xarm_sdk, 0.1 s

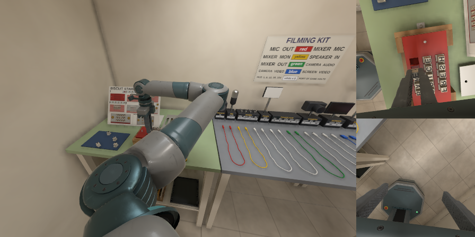R 513 -95 257, 0 0 -100, 0 -100 0, 128. L 241 665 101, 0 0 -100, 63 78 0, 15. Base. Head 60 31. Camera 100 80 526, 43 74 -51, 86 -50 0
right.set_servo_cartesian([513.4, -95.0, 257.4, 179.9, 0.1, 0.0])
right.set_gripper_position(850)
left.set_servo_cartesian([240.8, 664.9, 100.6, -179.7, 0.1, 141.1])
left.set_gripper_position(98)
base.move(0.0, 0.0, 0.0)
head.move(59.9, 30.7)

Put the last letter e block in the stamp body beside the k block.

right.set_servo_cartesian([513.7, -95.5, 257.3, 180.0, 0.0, -0.1])
left.set_servo_cartesian([240.9, 664.8, 97.5, -179.8, 0.0, 141.0])
left.set_gripper_position(0)
